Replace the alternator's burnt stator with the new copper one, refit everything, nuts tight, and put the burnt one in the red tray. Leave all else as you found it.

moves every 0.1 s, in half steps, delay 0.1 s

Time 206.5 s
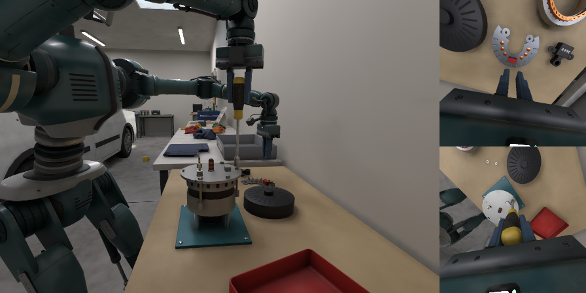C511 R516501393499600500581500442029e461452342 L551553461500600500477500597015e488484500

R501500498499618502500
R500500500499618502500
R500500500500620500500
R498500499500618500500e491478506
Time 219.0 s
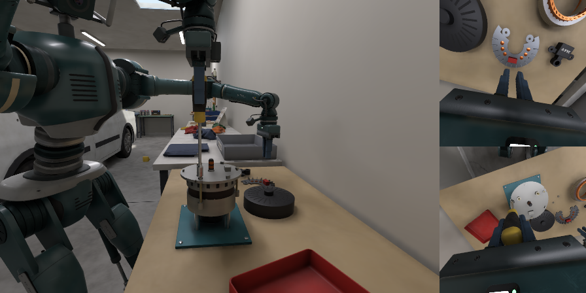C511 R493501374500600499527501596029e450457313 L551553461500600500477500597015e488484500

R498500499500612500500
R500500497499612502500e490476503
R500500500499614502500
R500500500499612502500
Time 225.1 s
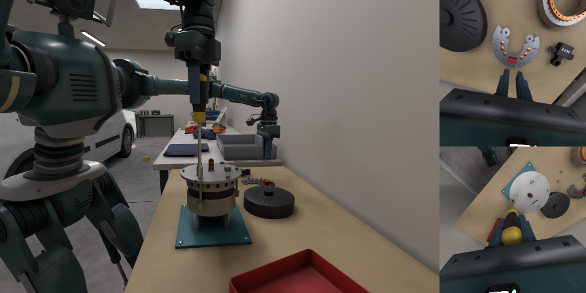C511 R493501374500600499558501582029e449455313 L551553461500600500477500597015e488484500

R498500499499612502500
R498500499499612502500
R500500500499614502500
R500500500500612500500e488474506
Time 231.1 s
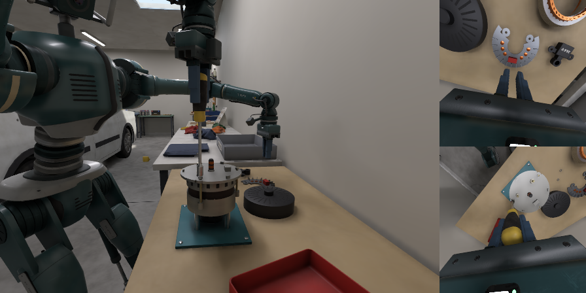C511 R493501374500600500567500574029e449454313 L551553461500600500477500597015e488484500

R500500500499614502500e491476506
R500500500499612502500
R498500499499612502500
R500500500499612502500e491476506
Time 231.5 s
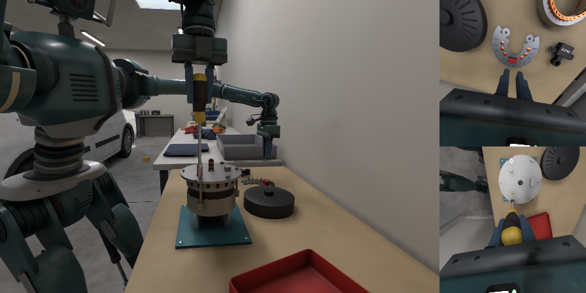C511 R493501374499600499599501510029e447450314 L551553461500600500477500597015e488484500

R500500500499614502500
R500500500500612500500
R500500500500610500500e487476508
R500500500499610502500
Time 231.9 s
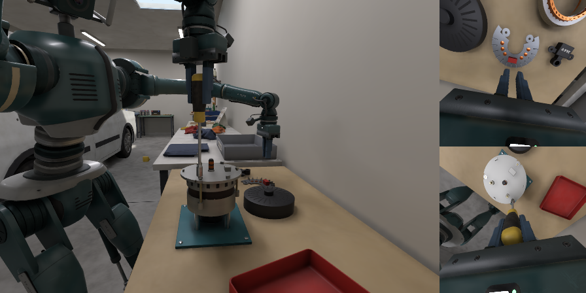C511 R493501374499600500566500425029e445444316 L551554461500600500477500597015e488484500

R500500500499612502500
R500500500499612502500e486472512
R498500499500612503500
R500500500499612502500
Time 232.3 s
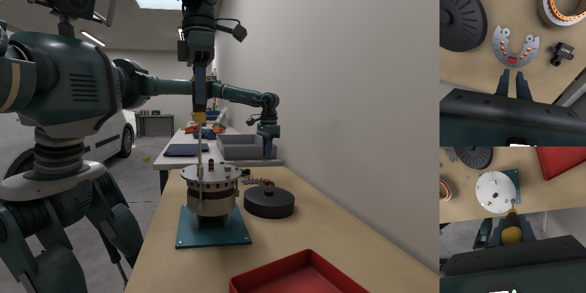C511 R493501374499600500500500400029e442439318 L551553461500600500477500597015e488484500

R500500500499614502500
R500500500499612502500e483466520
R500500500499612502500
R500500500499612502500
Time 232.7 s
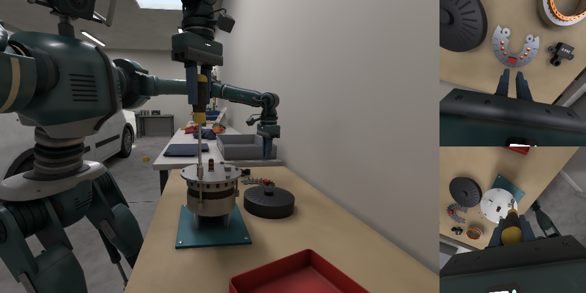C511 R493502374499600500419500442029e439432323 L551553461500600500477500597015e488484500

R500500500502612501500
R500500500502614501500
R500500500499606502500
R500506500499566502500
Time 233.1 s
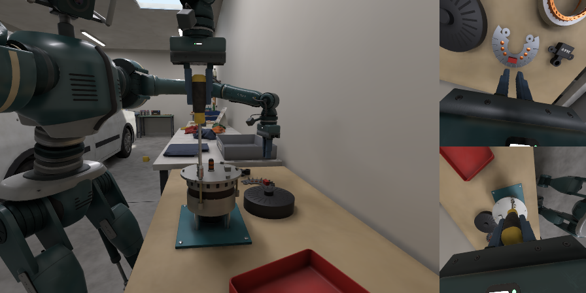C511 R493502374500600501401500511029e435426328 L551553461500600500477500597015e488484500

R501512498500524500500
hold
hold
hold
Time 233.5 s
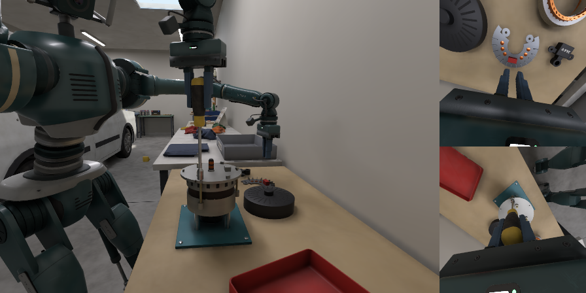C511 R493504374500600501405500530029e435426328 L551553461500600500477500597015e488484500

R500498500498452499500e505508494
R502498501497406498500
R500498500500390497500
R500498500500390497500
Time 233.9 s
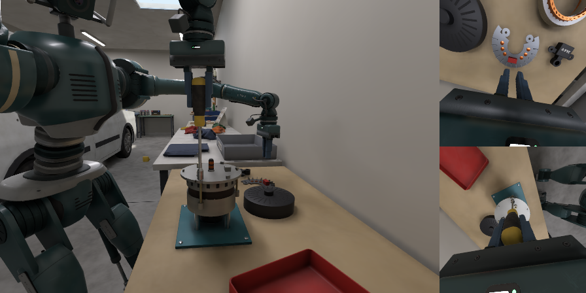C511 R493503374500600500401500486029e438430325 L551553461500600500477500597015e488484500

R500500500500388497500
R500500500500386497500e514528478
R500500500501388498500
R500500500500388500500
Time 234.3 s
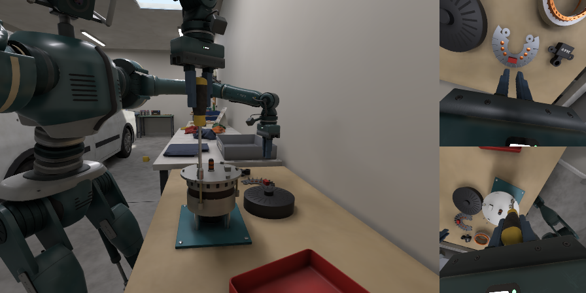C511 R493503374500600500444500417029e441436320 L551553461500600500477500597015e488484500

R500500500500388500500
R498500499501386498500e511526486
R498500499501388498500
R500500500500386500500
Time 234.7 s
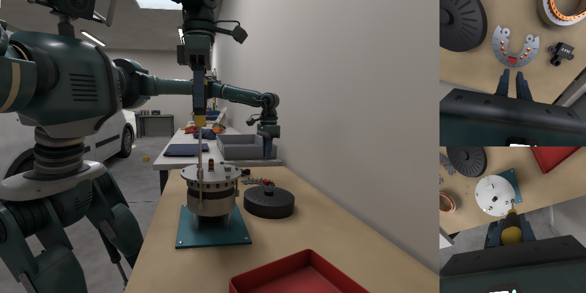C511 R493503374499600500523500403029e444443317 L551554461500600500477500597015e488484500

R500500500500388500500e512524491
R498500499500388500500
R498500499498386499500
R500500500500388500500e509520494
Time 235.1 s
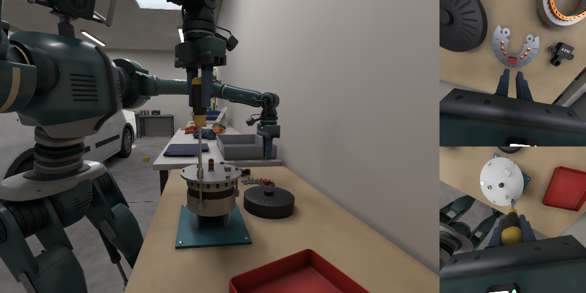C511 R493503374500600499588500452029e446448315 L551553461500600500477500597015e488484500

R500500500500388500500
R500500500498386499500
R500500500498386499500
R500500500500388500500e507518498
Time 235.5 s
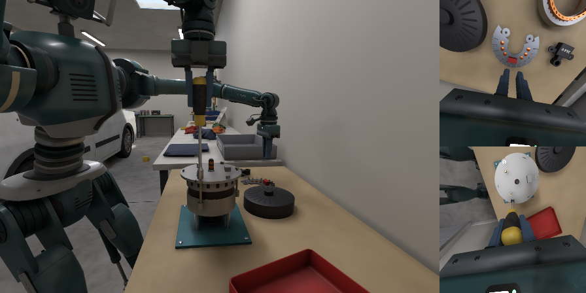C511 R493503374500600499594500533029e448453313 L551553461500600500477500597015e488484500

R500500500500388500500
R500498500498386499500
R500498500500386500500e507518498
R500500500500386500500
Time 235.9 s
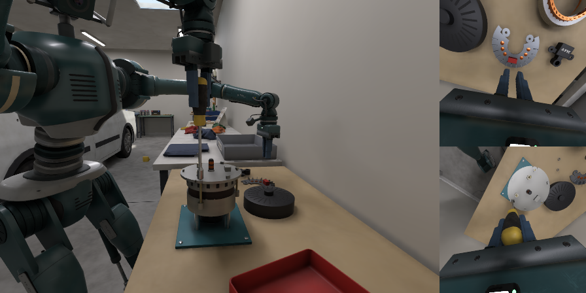C511 R493503374501600499529500596029e450457313 L551553461500600500477500597015e488484500

R500500500500386500500
R500500500500396500500e506514499
R500500500500436500500
R500500500500476500500
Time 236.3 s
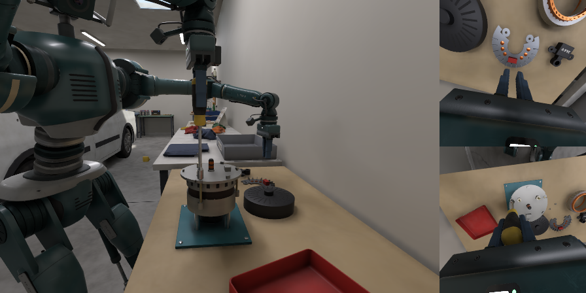C511 R493503374500600500463500593029e451460312 L551553461500600500477500597015e488484500

hold
hold
R500484500 L479492482500514500500
R500466500498504499500 L456482459500530500500
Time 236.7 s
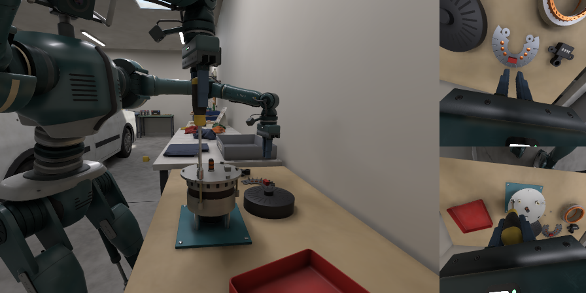C511 R494502374500600500459500591029e451460313 L549553459500600500481500598015e488484501

R500450500498518499500 L433470439500546500500
R499446494500536500500 L417464424500556500500
R497460460502560501500 L410464420500560500500e496476505
R495478424502578501500 L408462416500562500500e502470491
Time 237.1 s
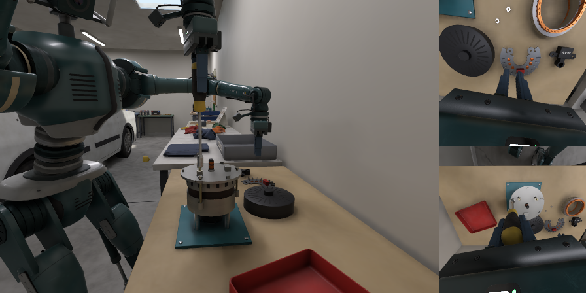C511 R493492371500600499485501599029e448455312 L533546444500600500520500598015e486479503

R493496397502582501500e446500439 L410462417500562500500
R493508387500584500500e440502437 L408462416500562503500
R492508384500586500500 L408460416500562503500
R492512384499584502500 L407464417499562502500
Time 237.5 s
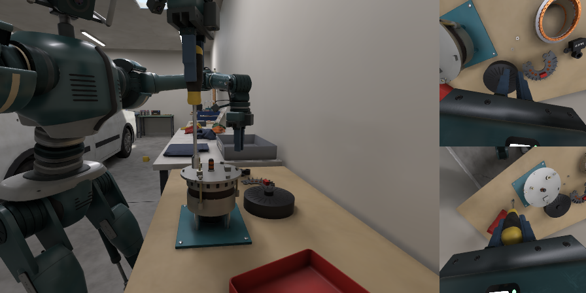C511 R492492351501600500539500592029e436456299 L516539429500600500557500582015e488473497

R496510389499580502500 L407462417500562500500
R495510401499572502500 L410468420500562500500
R495506424500556500500 L420494427500568500500
R497504448500538500500 L435522441499570502500
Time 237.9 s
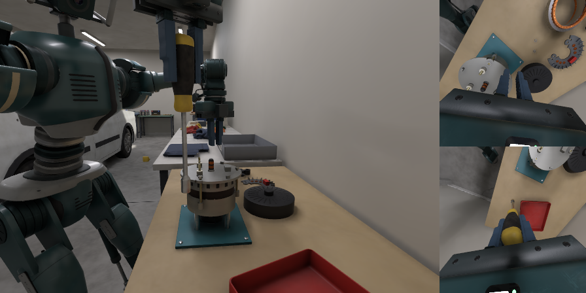C511 R491494326500600500584500554029e426459291 L494532410501600500591499541015e492471485

R499502474500520500500 L461542465500554503500
L488546489500532500500
L500530500500514500500
L502510501
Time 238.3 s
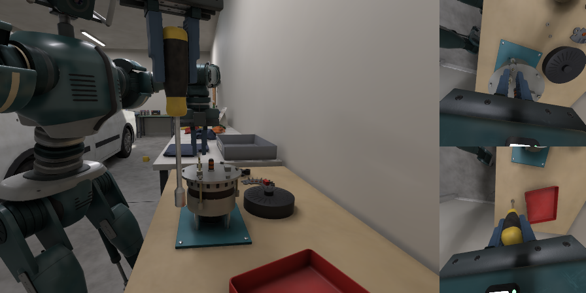C511 R491495323500600500589500546029e425460290 L489540405500600500599500513015e494475480

hold
hold
L502510501499504502500
L502518501500508500500
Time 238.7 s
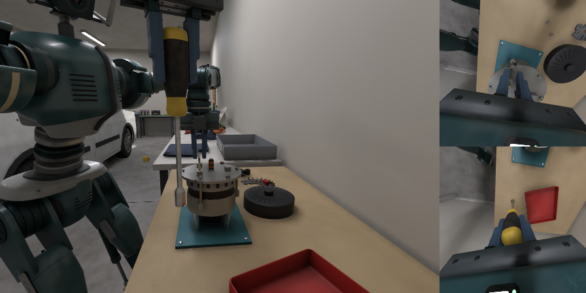C511 R491495323500600500589500546029e425460290 L489541405500600500599500512015e494476480

L502520501500506500500
L500516500
L500510500
L500504500500500500485
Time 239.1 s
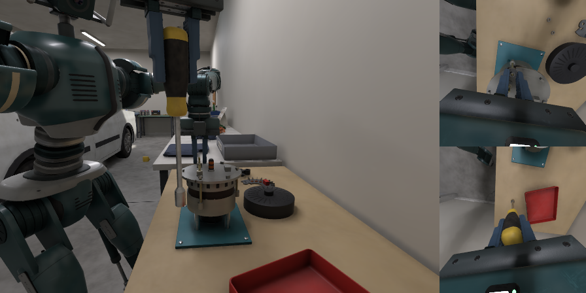C511 R491495323500600500589500546029e425460290 L489544405500600500600500509015e494478480

hold
hold
hold
L500500500500492500500
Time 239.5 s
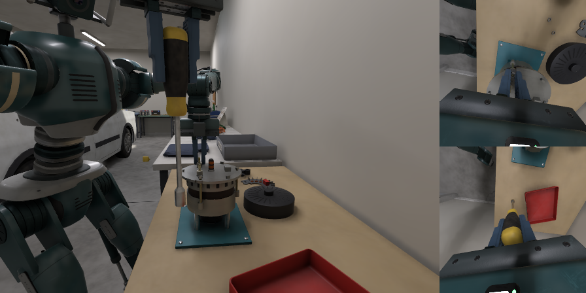C511 R491495323500600500589500546029e425460290 L489544405499600500600501509010e494478480

L500500500498450499500
L500500500498408499500e499490502
L500500500500388500500
L500500500500384500500
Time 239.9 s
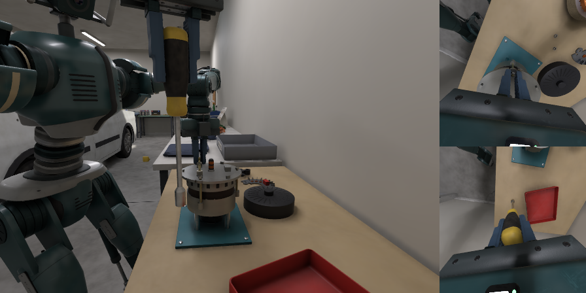C511 R491495323500600500589500546029e425460290 L489544405500600500572500570010e494476480

L502498501500384500500
L500498500500384500500
L500498500500382500500
L500498500501384498500e500492500
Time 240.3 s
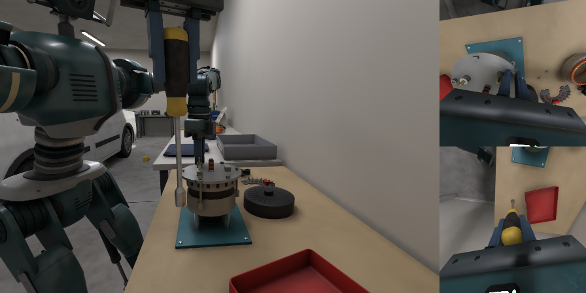C511 R491495323500600500589500546029e425460290 L489544405500600500493500600010e494477480

L500498500500384500500
L500498500500382500500
L500498500500380500500e500494497
L500498500501382498500
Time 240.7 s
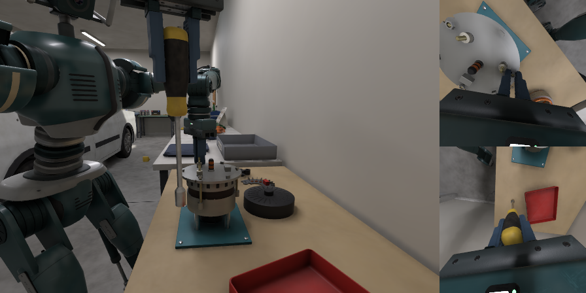C511 R491495323500600500589500546029e425460290 L489544405499600500426500567010e494476480

L500498500501384498500
L500498500500384500500
L500498500500384500500e499490502
L500498500500382500500
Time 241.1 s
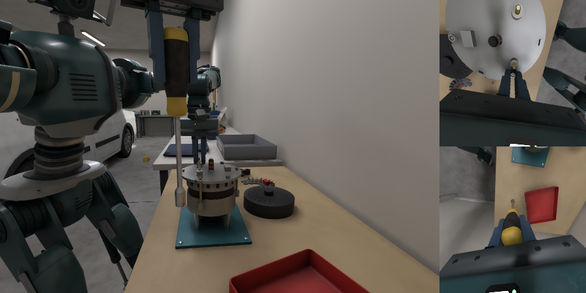C511 R491495323500600500589500546029e425460290 L489544405500600500403500476010e494475479

L500498500500380500500
L500498500500382500500
L500498500500382500500
L500498500500382500500e499490494
